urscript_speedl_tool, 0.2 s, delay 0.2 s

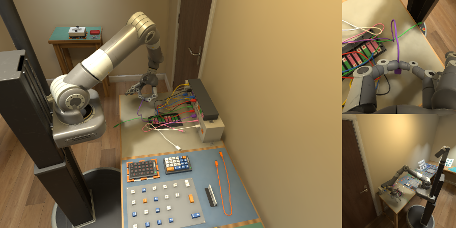R -115 821 1007, -22 85 -48, -92 -2 39, 0, tips 0 -13 159, 30 118 162, 0 8 161, -30 117 163. Base. Camera 1716, 4 68 73, 100 -7 0

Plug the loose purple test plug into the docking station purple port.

speedl(in_tool([-0.034, -0.117, -0.147, -0.36, -0.56, 0.89]), a=5)
rq_move(255)
set_thumb([0.000, 0.000, 0.000])
set_index([0.000, 0.000, 0.000])
set_middle([0.000, 0.000, 0.000])
set_ring([0.000, 0.000, 0.000])
set_base([0.000, 0.000, 0.00])
